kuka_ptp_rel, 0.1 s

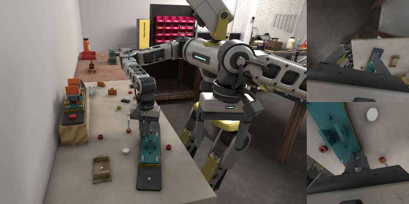R joints 80 8 -93 95 79 -86 30, 378 42 37, 1 0 -100, 84 -54 1, 16. L joints 126 85 -107 116 101 -106 96, 334 391 217, 0 0 -100, 90 -43 0, 88. Torso joints 418. Base. Camera 663 697 514, -40 -81 -42, -91 42 3

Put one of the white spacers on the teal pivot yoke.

R: GRIP(27.6)
